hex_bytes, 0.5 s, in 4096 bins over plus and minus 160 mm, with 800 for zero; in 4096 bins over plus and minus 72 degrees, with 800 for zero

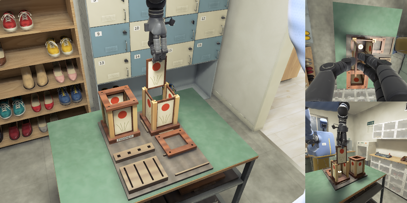R 26 530 1013, 4 100 -6, 39 -7 -92, 0, tips 0 -12 176, 15 11 178, -15 11 177. Base. Camera 880, 1 61 79, 100 -2 0

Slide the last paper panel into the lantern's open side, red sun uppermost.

7FE7C2A11800800800FFF800800800800800800800800800800800800
